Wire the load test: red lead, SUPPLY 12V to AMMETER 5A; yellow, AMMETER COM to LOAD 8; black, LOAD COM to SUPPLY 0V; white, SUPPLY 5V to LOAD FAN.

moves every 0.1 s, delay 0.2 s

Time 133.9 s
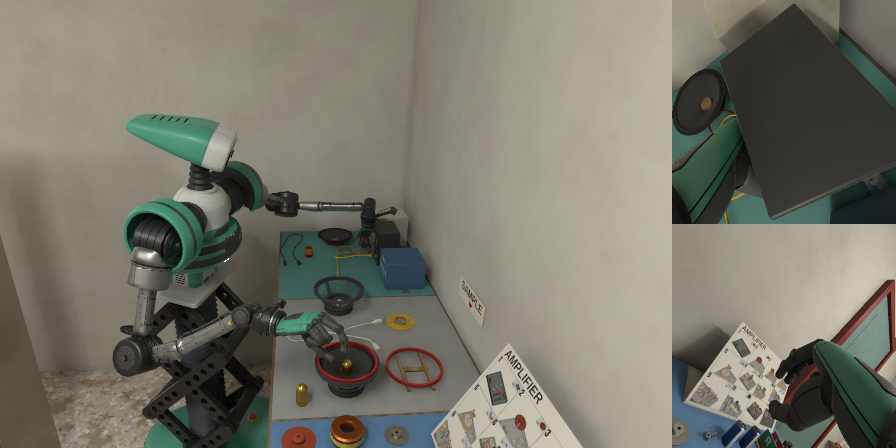C523 R505664449569562464563423489029t515525624i523568625m506569626r490540566l479539559e382692477 L546711672514594468513466407005t512465624i523444625m506444626r490457556l478458551e457659667

L502500501e496495504
L500500501
L500500500
L500500500
hold
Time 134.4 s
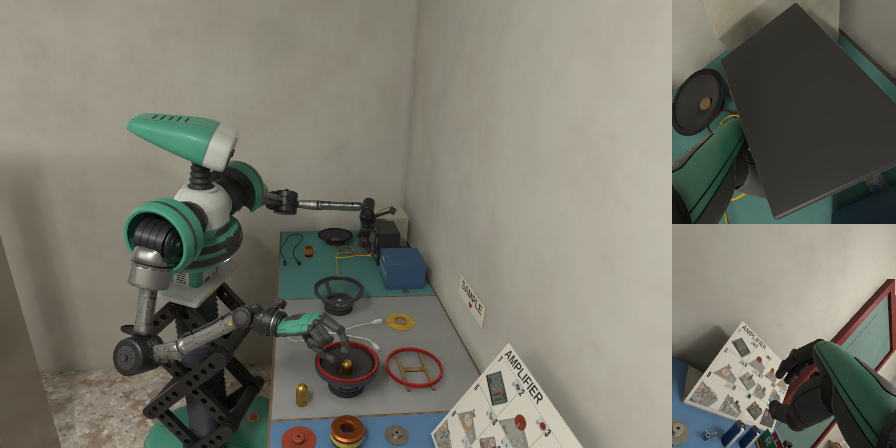C523 R505665449569563464563423489029t515525624i523568625m506569626r490540566l479539559e382691477 L545711672515593467512465407006t514465624i523445625m506444625r490457556l478458551e456658669

hold
L501500500t507455474i495523489m498522487
L502500500t502483494i499508497m499508496
Lt500501500i500499500m500499500
L502500501t500501500i499499500
Lt500501500i499498500m500499500
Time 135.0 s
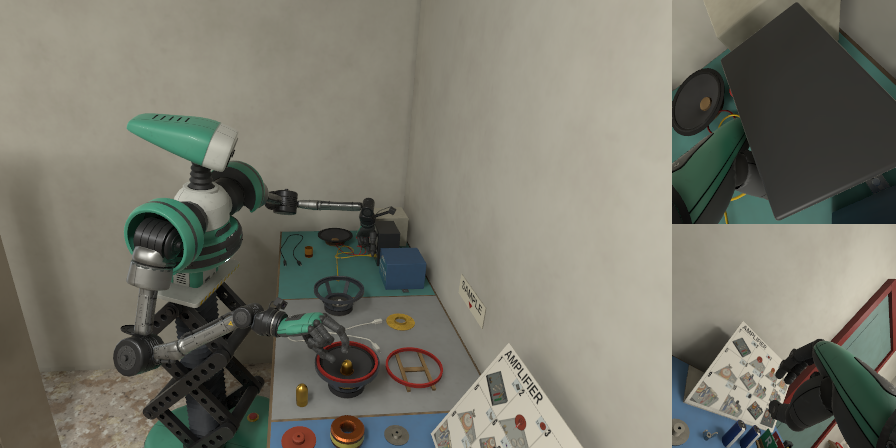C523 R506665449569563464563423489029t515525624i523568625m506569626r490540566l479539559e382691477 L545711672515593467512465407007t514466624i524444626m506444626r490457556l478458551e455658669

L500498500t501501500i500498500m500498500
L498491500t501503499i500494499m500494499r500501501l500501501
L496482500t501505499i500491499m500493499r500502504l500500503
L494477500500503499500t501503500i500492500r500501504l500501504
L493477500500507497500t501501500i500497500m500498500r500501503l501503504
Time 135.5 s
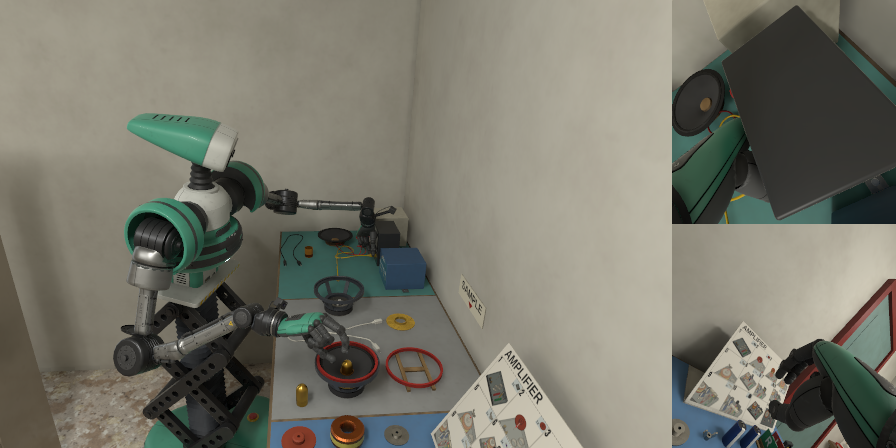C523 R506665449569563464563424489029t515525624i523568625m506569626r490540566l479539559e382691477 L545710672515593467512465407014t514469624i523441625m506440626r490458557l478458551e455657669

L490480498501512495500t501499500r500501505l501502504
L488484495502516493500r500501505l501501503
L484489490503520492500e468494515
L481493487503523492500l500500502e464511507
L479498485505524492500r500500501
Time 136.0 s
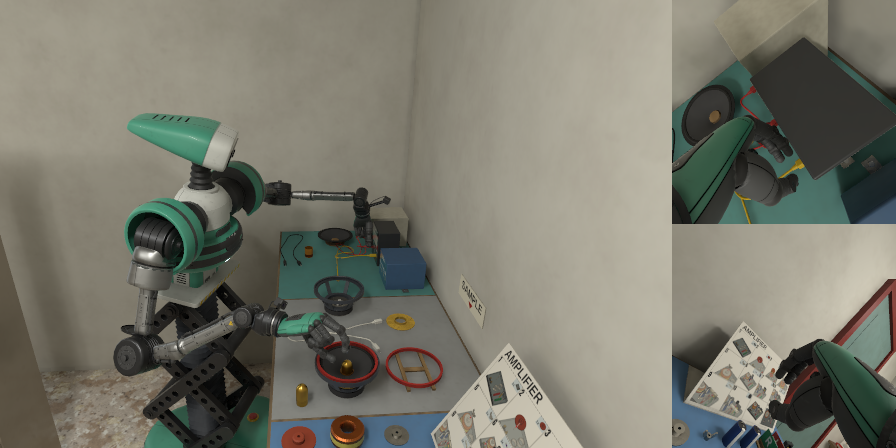C523 R506665449569563464563423489029t515525624i523568625m506569626r490540566l479539559e382691477 L541699671517593466494467406022t515472624i523435625m506435625r490460564l479461558e447650677

L478501485507525491500
L478505483509527492500
L478507483510527493500
L479508482510527494500
L480509481510527495500
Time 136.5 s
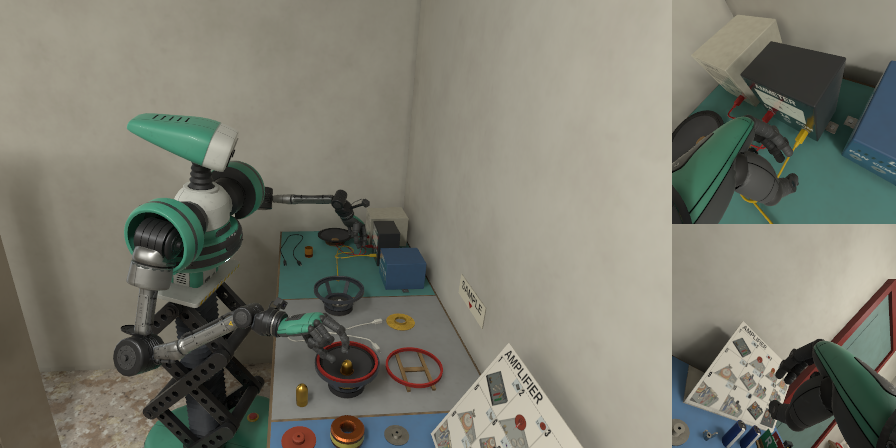C523 R506665449569563464563423489029t515525624i523568625m506569626r490540566l479539559e382691477 L531699663515594469449481416022t515472624i523435625m506435625r490460566l478461559e427658678

L480509481510527496500e471498499
L480509481510527497500e474494500
L480509482510527498500e477491501
L481508482509527498500
L482507483508526499500
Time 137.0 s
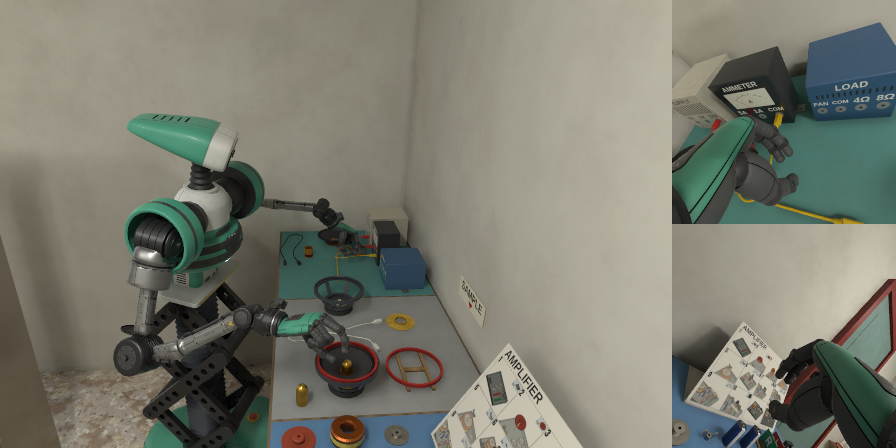C523 R506665449569563464563424489029t515525624i523568625m506569626r490540566l479539559e382691477 L521703654512597480417498445022t515472624i523435625m506435625r490460566l478461559e412659677

L484506484507524500500e486499497
L485505486506521501500e488506494
L487503488505518501500e490508493
L492501493503511500500
L497500497501504500500
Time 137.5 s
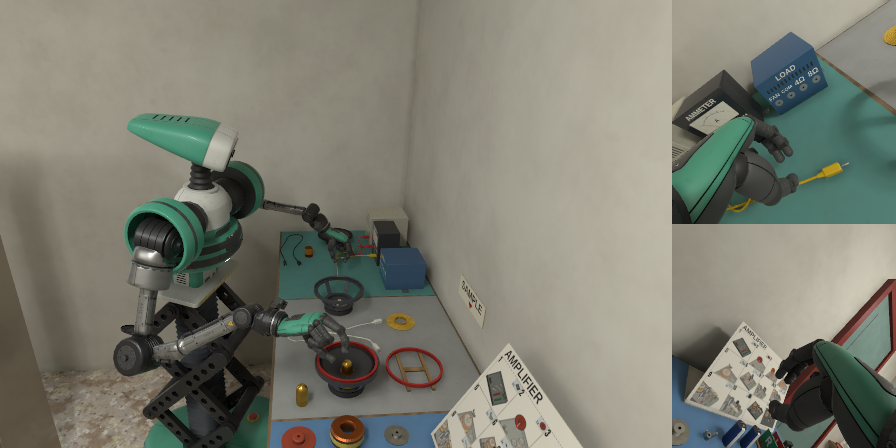C523 R506665449569563464563424489029t515525624i523568625m506569626r490540566l479539559e382691477 L512707646507599491401506488022t515472624i523435625m506435625r490460566l478461559e403657677

hold
hold
L502506491500499500500
L503513482500498500500
L504517479500498500500
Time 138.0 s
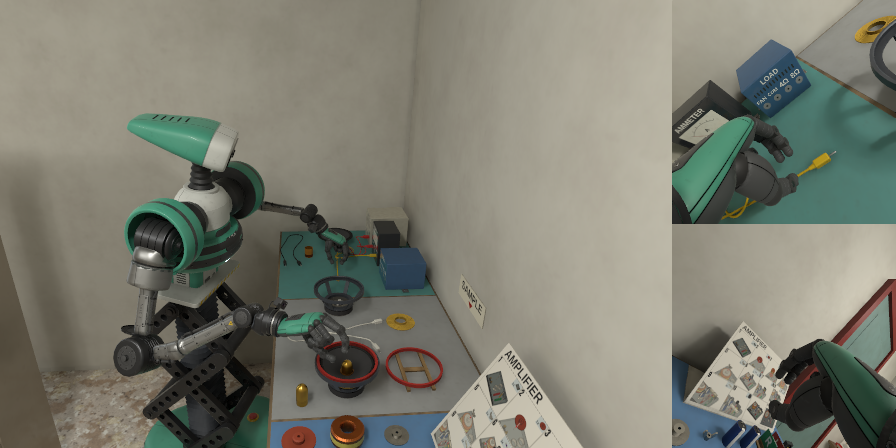C523 R506665449569563464563423489029t515525624i523568625m506569626r490540566l479539559e382691477 L509708643505600494400505501022t515472624i523435625m506435625r490460566l478461559e401657676

L503517482501498500500
L502517488
L500517494500499499500
L500514498
L500511500
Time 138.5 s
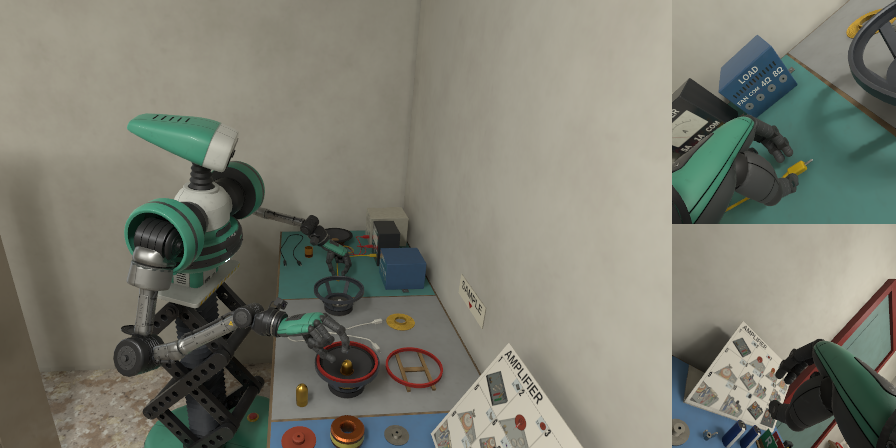C523 R506665449569563464563424489029t515525624i523568625m506569626r490540566l479539559e382692477 L510716635505600496400505498022t515472624i523435625m506435625r490460566l478461559e406663674

hold
L499503500
hold
Lt500499501
Li501501501m500502501
Lt500497500i501503500m500504500
L500503501t500495500i500504500m500505500
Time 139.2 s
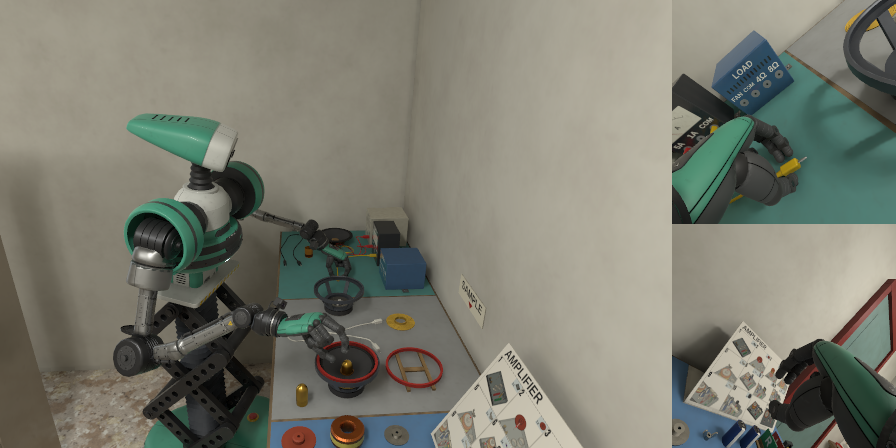C523 R505665449569563464563423489029t515525624i523568625m506569626r490540566l479539559e382691477 L510720634506600495400506498021t515471624i523435625m506435625r490460566l478461559e406664673

Li500505500m500506500
Lt500495500i500504500m500505500
Lt500493500i500505500m500505500
Li500505500m500506500
Lt500491499i500505500m500506500
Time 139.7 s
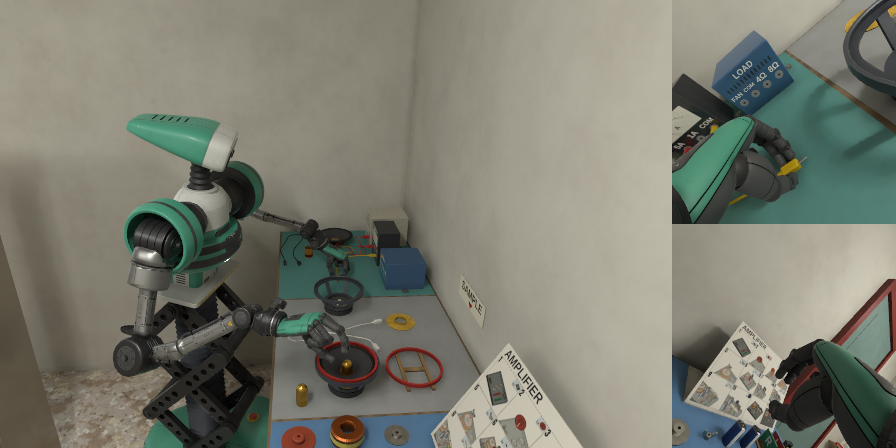C523 R505665449569563464563423489029t515525624i523568625m506569626r490540566l479539559e382691477 L510720634506600495400506498014t515470625i524440625m506442626r490460566l478461559e406664673

Lt500493498i500501500m500502499
Lt501483495i499504498m499505496r500500499l501500499
L500504501t503474490i498508496m499509494r500500497l501500497
Lt503469487i497512495m499512493
Lt503470488r500500497l501500497
Lm499513493r500500497l500500498
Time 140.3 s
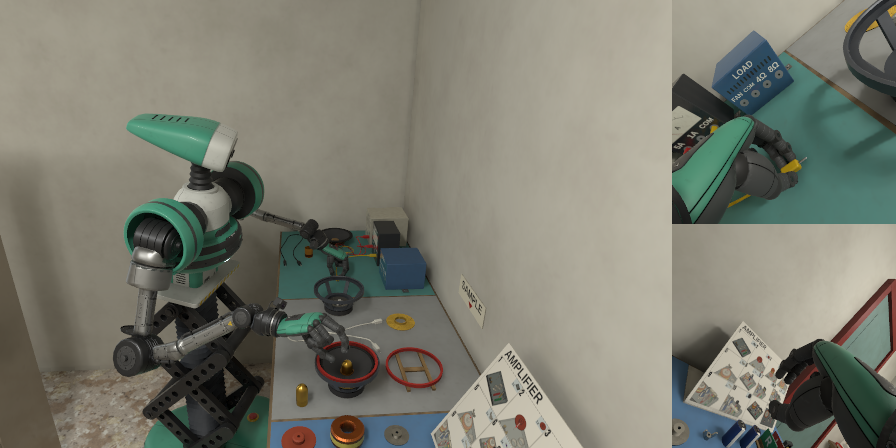C523 R505665449569563464563423489029t515525624i523568625m506569626r490540566l479539559e382692477 L510720634506600495400506498009t515468625i524444625m506445625r490460565l479461559e406664673

Ll500500498
Lr500500497l500500498
hold
Lr499500497l500499498
hold
hold
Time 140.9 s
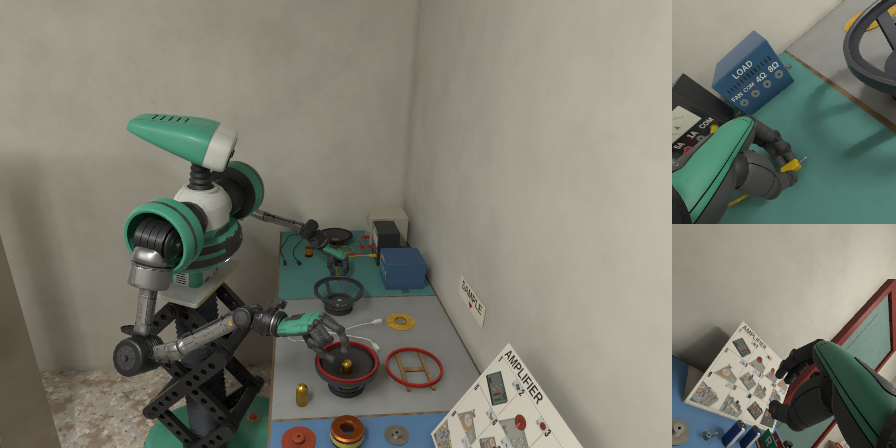C523 R505665449569563464563423489029t515525624i523568625m506569626r490540566l479539559e382691477 L510720634506600495400506498007t515467625i523444625m507445625r491460560l479461554e406664673

Lr500499499l500499499
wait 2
Lr500498499l500499499
L500501501
L500494501
L501484501500499500500
L501476500498499501500
L501476499495498503500
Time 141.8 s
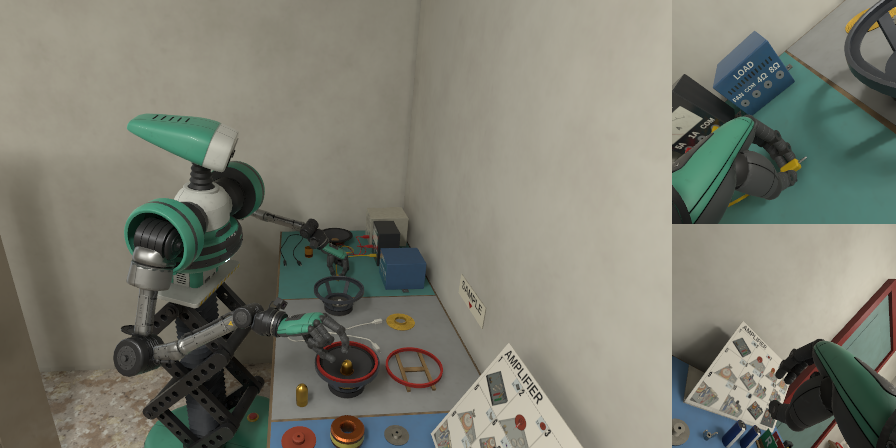C523 R506665449569563464563424489029t515525624i523568625m506569626r490540566l479539559e382692477 L510719635506600495400506498007t515467625i523444625m507445625r490458556l478458551e406664673

L502482499491495506500e509495505
L505490499487492508500e512498504
L506495499484489511500
L506497499482488513500
L506497498482487515500
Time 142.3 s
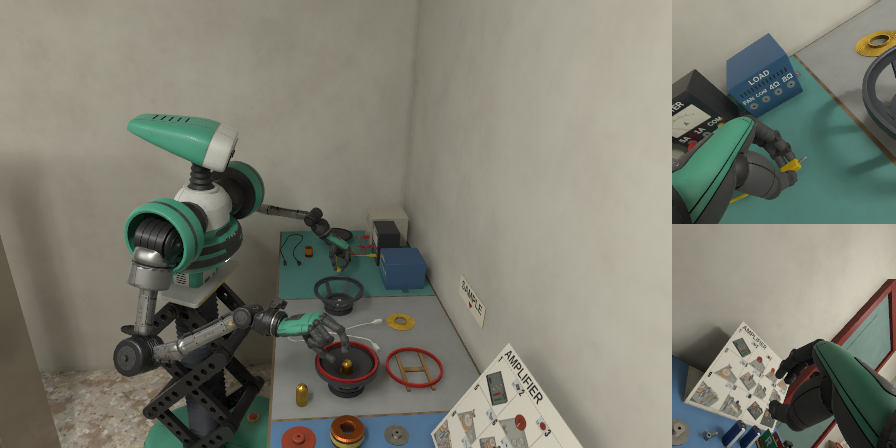C523 R506665449569563464563423489029t515525624i523568625m506569626r490540566l479539559e382692477 L511710634498598480401495488007t515467625i523444625m507445625r490458556l478458551e408662675

L506498497484485517500
L507498495487483518500
L508498494491481517500
L507497492497479516500
L506496491502477515500e529488505
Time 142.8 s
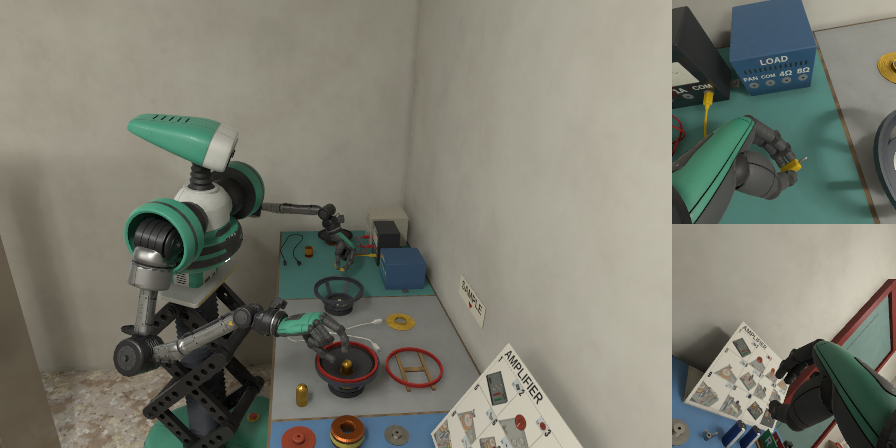C523 R506665449569563464563423489029t515525624i523568625m506569626r490540566l479539559e382692477 L514708631481585451413462468007t515467625i523444625m507445625r490458556l478458551e419663676

L505496491505476513500e530485505
L504496492505475512500
L504497492505474511500
L504496492505473510500
L503497491504473508500
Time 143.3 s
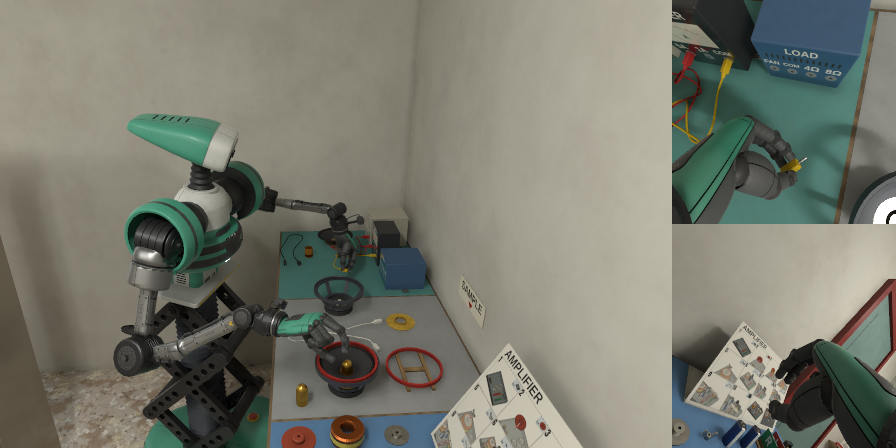C523 R506665449569563464563424489029t515525624i523568625m506569626r490540566l479539559e382692477 L517706627483583446446447435007t515467625i523444625m507445625r490458556l478458551e434658677

L502498491503473507500
L502498492502475505500
L502498493501476503500
L501499494501479502500e507505495
L500500494500482501500e506497499
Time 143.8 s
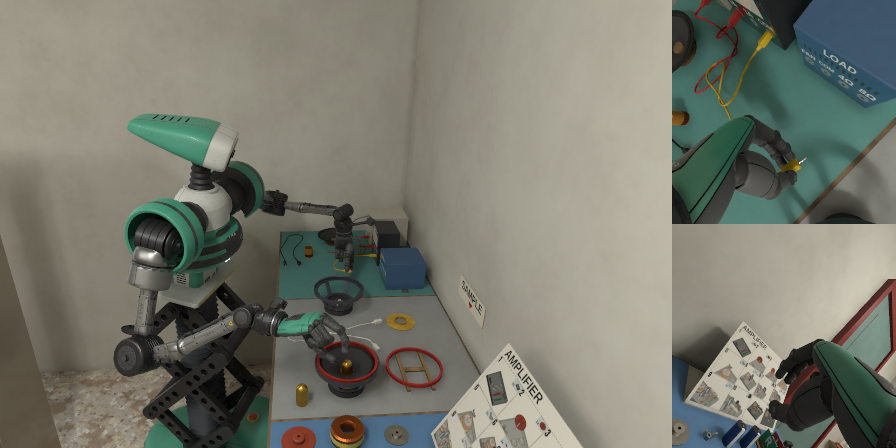C523 R506665449569563464563424489029t515525624i523568625m506569626r490540566l479539559e382692477 L519705623499585447489447416007t515467625i523444625m507445625r490458556l478458551e444660673

L500500497500489500500e503495501
hold
hold
hold
L511503500t503472489r500499499
L522507501500501499500
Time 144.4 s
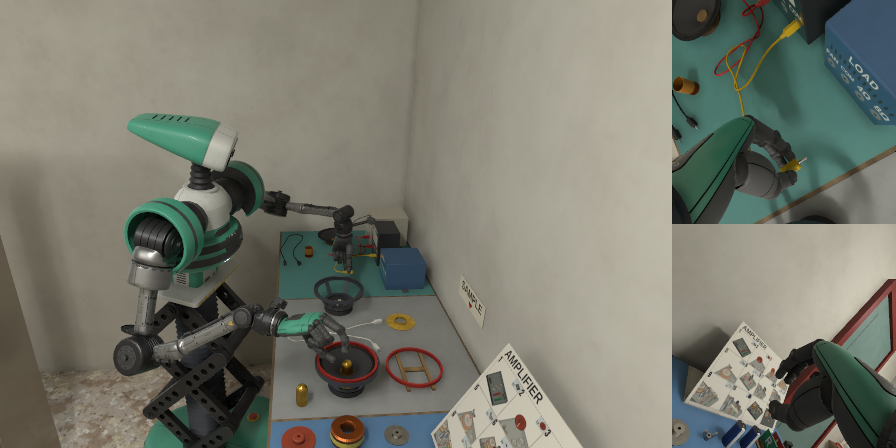C523 R506665449569563464563423489029t515525624i523568625m506569626r490540566l479539559e382691477 L519705621510585448507447415007t515467625i523444625m507445625r490458556l478458551e446660672

L529509502500502498500
L529509502500502497500
L527508502
L524507502500501498500
L522506502
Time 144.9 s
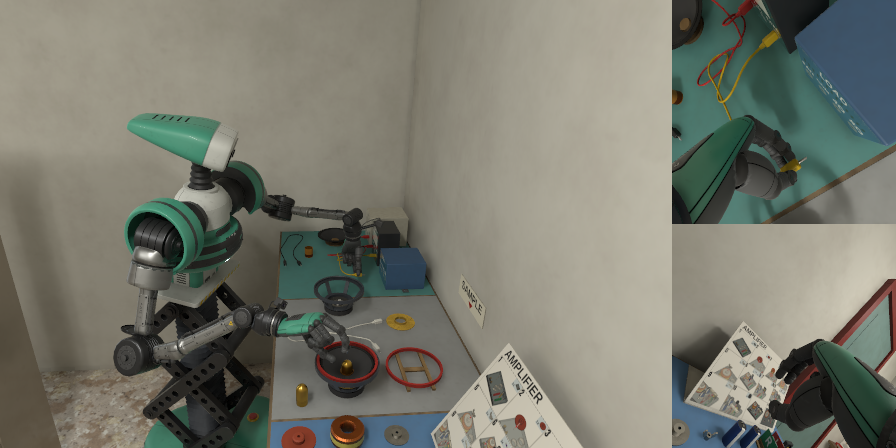C523 R506665449569563464563424489029t515525624i523568625m506569626r490540566l479539559e382691477 L530708622510585448504447415007t515467625i523444625m507445625r490457556l478458551e452664667

L518505502
L510503501
L504500500501500499500
L500499500
hold
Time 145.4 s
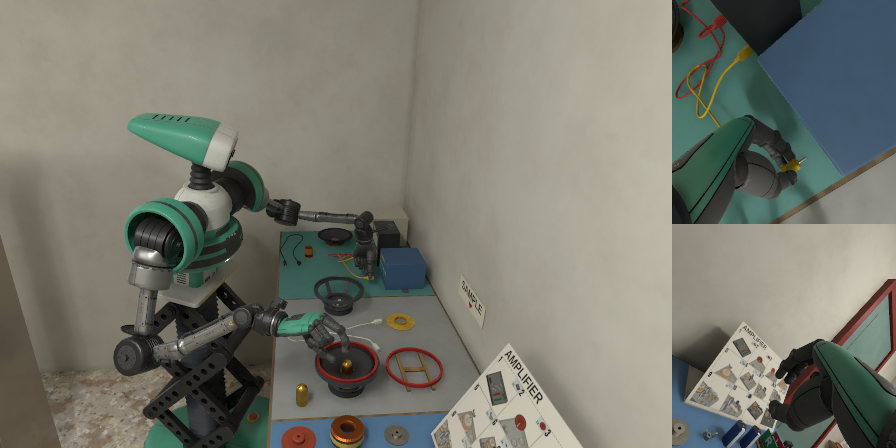C523 R506665449569563464563424489029t515525624i523568625m506569626r490540566l479539559e382691477 L540711623511584447503447415007t515467625i523444625m507445625r490457556l478458551e458666662

L500500500
L504501500
L508502500499499501500
L510502500
L510501500
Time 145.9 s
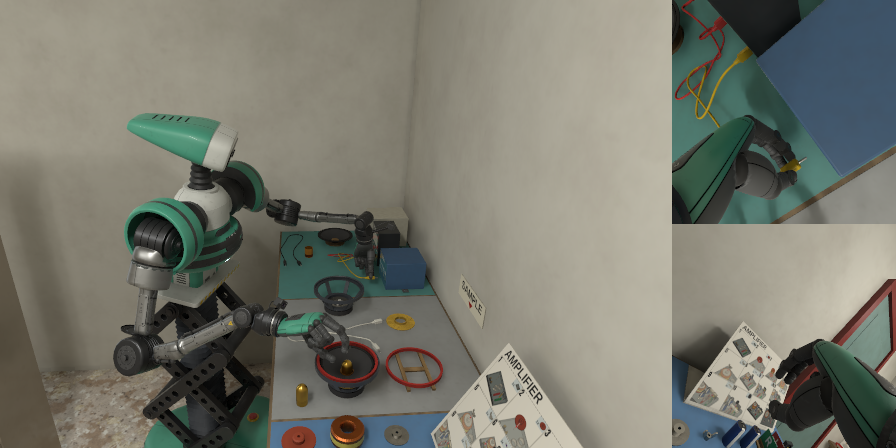C523 R506665449569563464563423489029t515525624i523568625m506569626r490540566l479539559e382691477 L540711623512585448502447415007t515467625i523444625m507445625r490457556l478458551e458666661

L508501501
L506500501
L505500501
L505499501
L505499500
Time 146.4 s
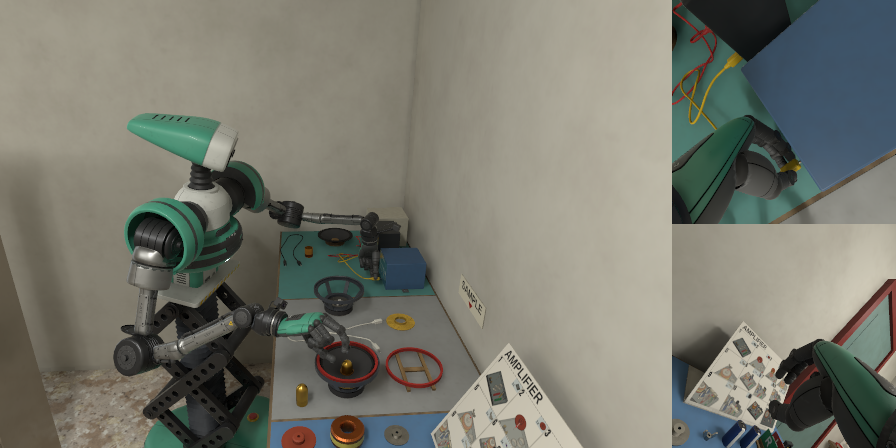C523 R506665449569563464563424489029t515525624i523568625m506569626r490540566l479539559e382691477 L545712623511584447504447415007t515467625i523444625m507445625r490457556l478458551e461666658

L505500500
L504500500
hold
hold
hold
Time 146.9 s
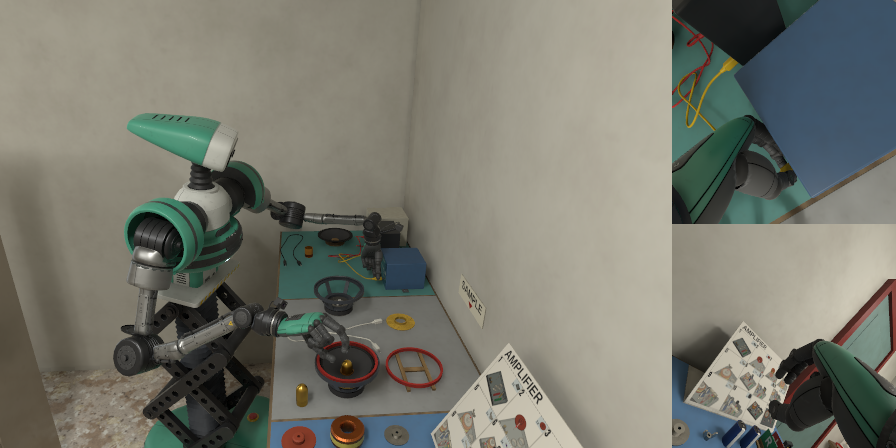C523 R506665449569563464563423489029t515525624i523568625m506569626r490540566l479539559e382691477 L547712623511584447504447415007t514467625i523444625m507445625r490457556l478458551e463666657

L501500500500499498500t506459479i496518491m498521488r500500501l501500501
L502499500501498496500t510446463i494527485m497528481
L504499500501498497500t510445461i496528483m497528480
L506499500i499529483
L508498500i495527484m498528480r499500499l500500499
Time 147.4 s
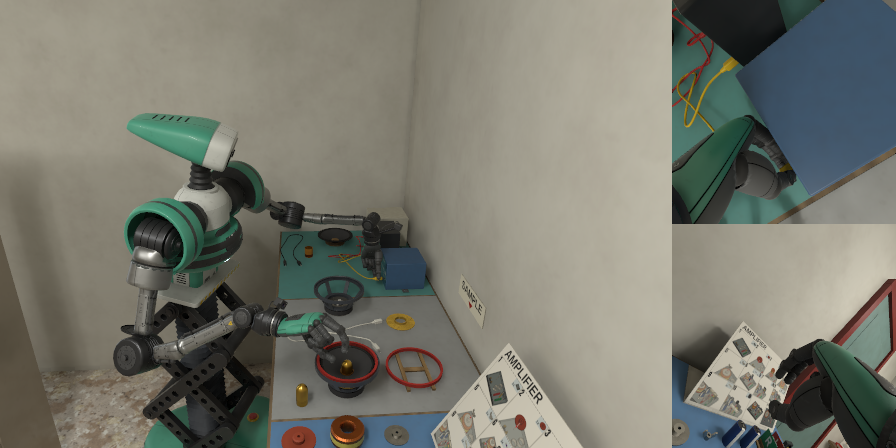C523 R506665449569563464563423489029t515525624i523568625m506569626r490540566l479539559e382691477 L548712623515584448503447415006t514466625i521444625m506445625r490457557l478458552e462666657

L509498498i494526485
L509497498
L509497497
hold
L508497497t512445460i494527485m498528481
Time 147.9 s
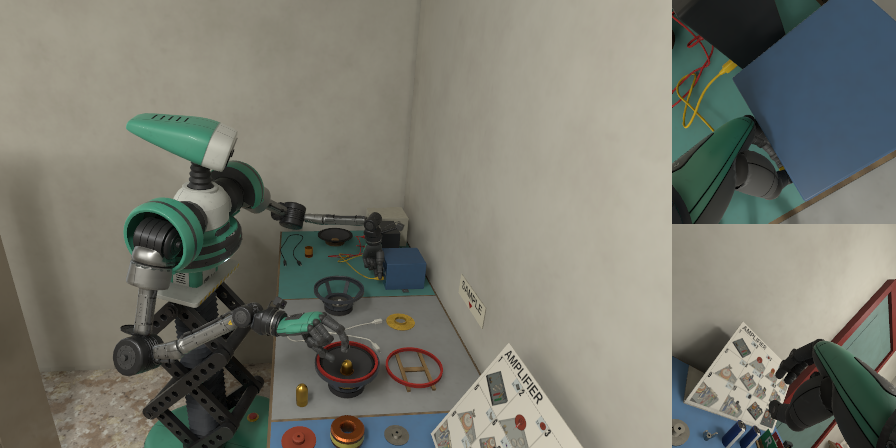C523 R505664449569562464563423489029t515525624i523568625m506569626r490540566l479539559e382691477 L549712624514585449504448415006t513466624i524445625m506445625r490457556l478458551e464667656

hold
hold
L509497497
L511496496
hold
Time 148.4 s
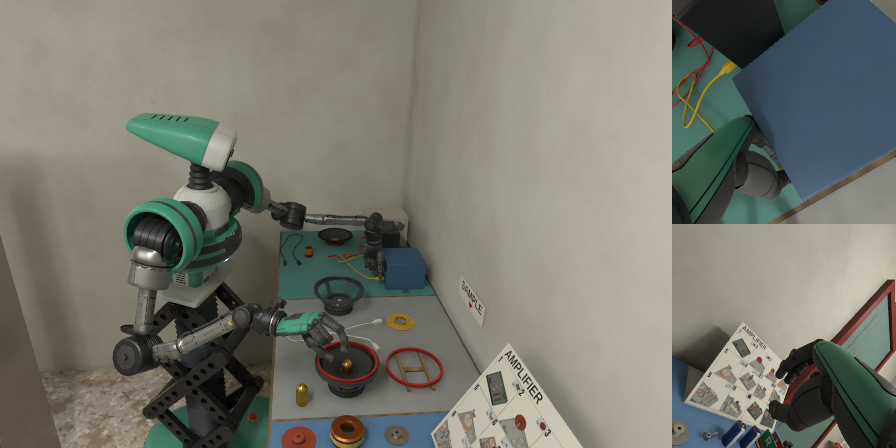C523 R505664449569562464563423489029t515525624i523568625m506569626r490540566l479539559e382691477 L549712623514585449505448415006t513465624i523444625m506445625r490457556l478458551e464666655

hold
hold
L504499499t510450467i496525487m498525484
L499501501t508455474i497522489m499522487r500499499l500499499
L498501501t506461480i497518491m499519489r500499498l500499498
L498501500t505468486i498514494m499515492r500499498
